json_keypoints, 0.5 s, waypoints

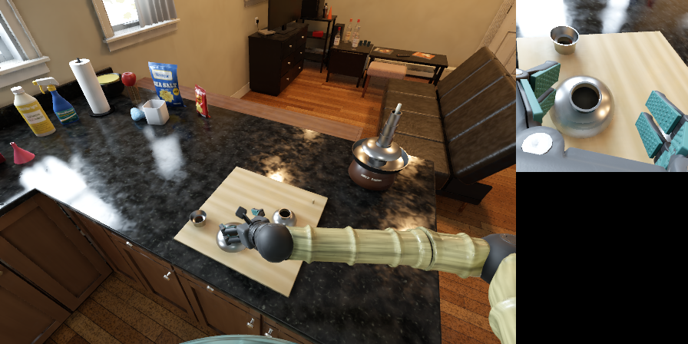R 557 225 98, 51 60 -61, 77 -64 1, 102. Base. Head 18 42. Camera 130 26 741, 70 23 -67, 31 -95 0
{"arm": {"points": [496.1, 152.3, 171.5, 510.8, 263.7, 97.6, 604.0, 185.6, 98.3]}, "base": [0.0, 0.0, 0.000], "head": [0.315, 0.735]}

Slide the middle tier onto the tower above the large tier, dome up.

{"arm": {"points": [488.6, 170.6, 159.8, 502.8, 282.2, 86.1, 596.2, 204.4, 86.6]}}
